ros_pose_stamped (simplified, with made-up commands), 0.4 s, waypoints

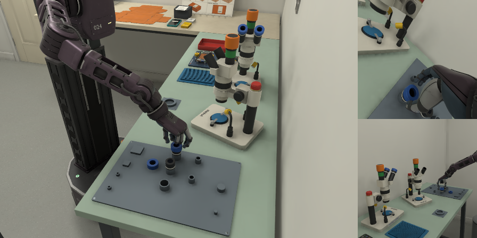R 636 -199 69, -1 0 -100, 94 35 -1, 43, tips 12 11 105, 20 67 106, 5 67 105, -8 34 55, -18 33 50. Base. Camera 1045 -743 651, -48 65 -59, 81 59 0
pose: {position: {x: 0.6364, y: -0.1987, z: 0.0693}, orientation: {x: -0.569, y: -0.822, z: 0.003, w: 0.006}}
gripper: {position: 0.0433}
thumb: {thumb_x: 0.0124, thumb_y: 0.0115, thumb_z: 0.1047}
index: {index_x: 0.0197, index_y: 0.0673, index_z: 0.1059}
middle: {middle_x: 0.0053, middle_y: 0.0675, middle_z: 0.1053}
ring: {ring_x: -0.0085, ring_y: 0.0342, ring_z: 0.0553}
little: {little_x: -0.0177, little_y: 0.0325, little_z: 0.0496}
base: {forward: 0.0000, left: 0.0000, turn_left: 0.000}

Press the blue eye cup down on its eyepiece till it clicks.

pose: {position: {x: 0.6353, y: -0.1987, z: 0.0724}, orientation: {x: -0.568, y: -0.823, z: 0.007, w: 0.007}}
gripper: {position: 0.0432}
thumb: {thumb_x: 0.0123, thumb_y: 0.0116, thumb_z: 0.1047}
index: {index_x: 0.0197, index_y: 0.0672, index_z: 0.1059}
middle: {middle_x: 0.0053, middle_y: 0.0677, middle_z: 0.1053}
ring: {ring_x: -0.0085, ring_y: 0.0342, ring_z: 0.0554}
little: {little_x: -0.0174, little_y: 0.0325, little_z: 0.0492}
